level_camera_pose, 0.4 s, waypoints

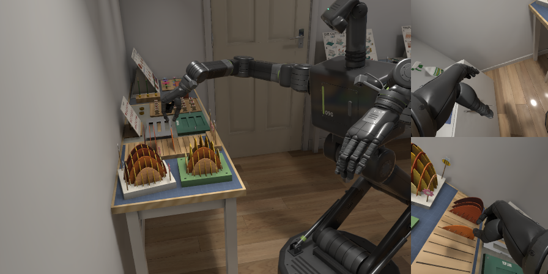R -172 488 1330, -10 99 -1, -99 -10 -7, 3, tips 15 34 124, 16 60 125, 7 43 74, -10 40 66, -22 39 60. L 341 399 711, 0 100 0, 87 0 49, 96, tips 15 12 123, 21 -106 124, 4 -106 125, -13 -107 122, -28 -104 102. Base. Camera 629, -2 40 92, 100 5 0
R457622582490599499401490493003t500500500i500500500m500500500r500500500l500500500 L585600428500600500587500549096t500500500i500500500m500500500r500500500l500500500 B500500500

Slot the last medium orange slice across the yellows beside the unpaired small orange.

R457633582490599499401490494004m499501500l501500500
